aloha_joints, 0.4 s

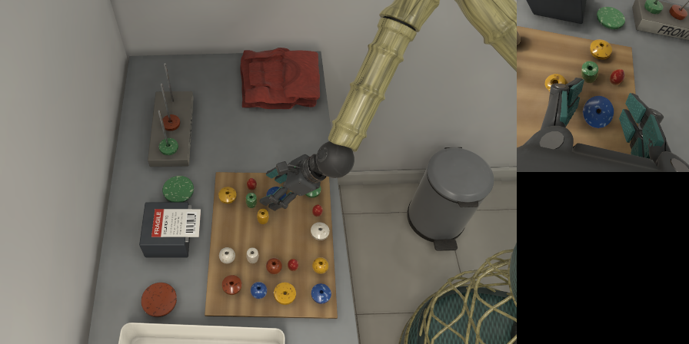R joints 124 29 41 117 -122 -49 103, 786 -118 44, 61 -2 -79, -3 -100 0, 72. Torso joints 585. Base. Camera 688 596 1234, 10 -54 -84, -98 -18 -1
[2.163, 0.509, 0.707, 2.038, -2.136, -0.857, 1.797, 0.65, 0.585, 0.000, 0.000, 0.000]

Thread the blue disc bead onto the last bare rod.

[2.155, 0.508, 0.706, 2.034, -2.148, -0.852, 1.800, 0.65, 0.585, 0.000, 0.000, 0.000]
